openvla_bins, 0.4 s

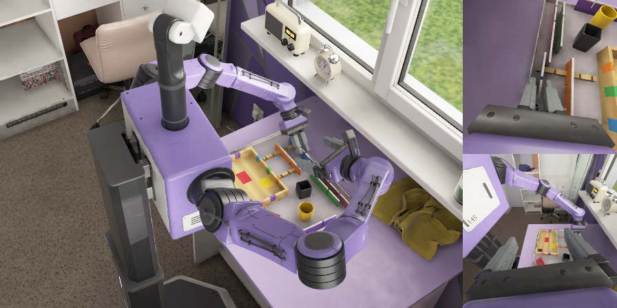R 219 -4 1502, -58 -28 76, 75 -54 37, 94. L 259 -17 2069, 34 93 16, -85 38 -36, 19. Base. Camera 2276, 1 -68 -73

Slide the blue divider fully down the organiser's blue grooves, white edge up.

128 128 128 128 128 128 255 128 128 128 128 128 128 0 128 128 128
